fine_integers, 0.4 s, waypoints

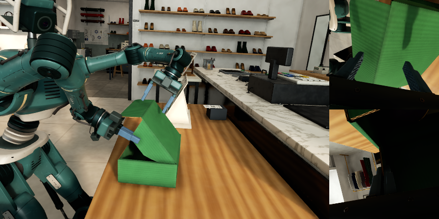R 453 -118 162, 90 0 -43, 2 100 5, 3. L 480 52 243, -44 -26 -86, 89 0 -46, 83. Base. Camera 634 -893 484, -11 96 -26, 99 13 5
45295,-11792,16185,554,20132,391,268,48014,5219,24329,-19741,-21120,7637,8258,0,0,0

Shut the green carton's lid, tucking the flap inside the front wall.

45331,-11786,16096,587,20173,485,456,47282,4055,22738,-19728,-21195,7613,8258,12,1,-1
